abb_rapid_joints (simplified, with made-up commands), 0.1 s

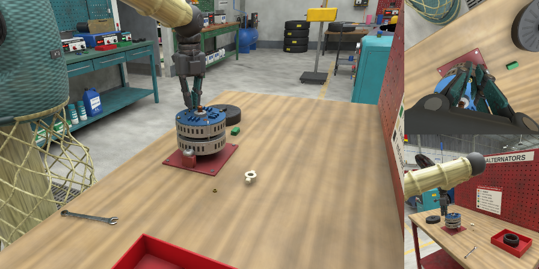R joints 114 39 58 112 -78 -69 -50, 686 -133 149, 0 0 -100, 90 43 -1, 10. Torso joints 702. Camera 802 -955 424, -10 90 -42, 100 9 -4
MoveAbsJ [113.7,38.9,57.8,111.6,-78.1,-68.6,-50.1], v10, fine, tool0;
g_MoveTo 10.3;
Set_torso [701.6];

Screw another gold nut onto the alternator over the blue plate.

MoveAbsJ [114.7,37.9,56.2,110.9,-77.4,-67.4,-24.2], v80, fine, tool0;
g_MoveTo 6.3;
Set_torso [702.6];
